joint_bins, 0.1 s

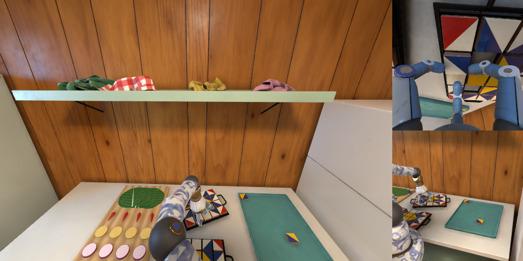R joints -54 69 -63 77 50 64 -6, 606 146 37, 8 -20 -98, 99 -6 9, 40, tips 0 -34 134, 25 16 134, -18 10 129. Torso joints 503. Base. Camera 33 155 768, 94 3 -35, 4 -100 0

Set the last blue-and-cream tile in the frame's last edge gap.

128 129 128 128 128 128 128 45 128 128 128 128 128 128 128 128 128 128 128 128 128
